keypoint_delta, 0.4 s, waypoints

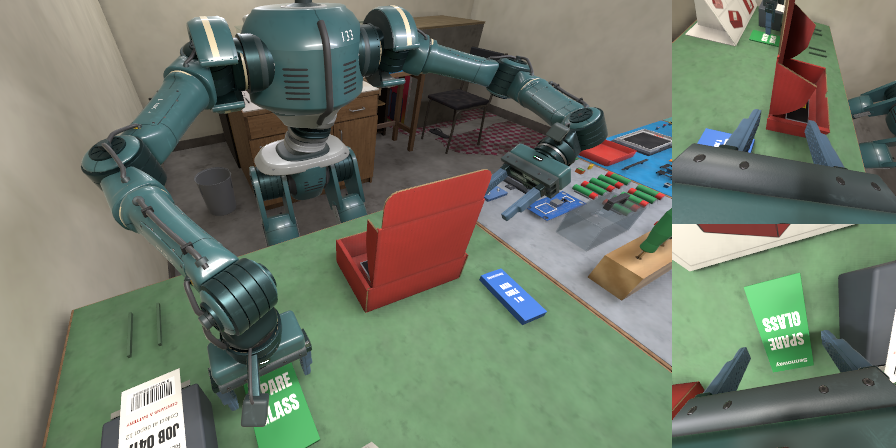R -102 466 193, 0 100 0, -90 0 -44, 100. L 307 355 483, -75 58 -32, -39 0 92, 62. Base. Camera 1330, -1 64 77, 100 1 0

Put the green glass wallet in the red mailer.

R499546499498499499507500501 L500500500 B500500500
